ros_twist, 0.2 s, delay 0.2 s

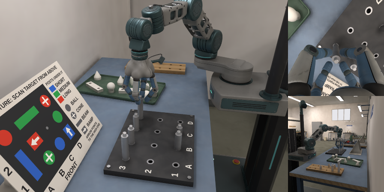R 467 351 116, 0 1 -100, 7 100 1, 33, tips 0 -25 158, 26 0 157, 0 26 157, -26 0 158. Base. Camera 296 1174 571, 16 -87 -47, -98 -18 0

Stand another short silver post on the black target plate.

twist: {linear: {x: -0.002, y: -0.190, z: 0.074}, angular: {x: 0.01, y: -0.01, z: -0.11}}
gripper: {position: 0.033}
thumb: {thumb_x: 0.000, thumb_y: 0.000, thumb_z: 0.000}
index: {index_x: 0.000, index_y: 0.000, index_z: 0.000}
middle: {middle_x: 0.000, middle_y: 0.000, middle_z: 0.000}
ring: {ring_x: 0.000, ring_y: 0.000, ring_z: 0.000}
cmd_vel: {linear: {x: 0.000, y: 0.000}, angular: {z: 0.00}}
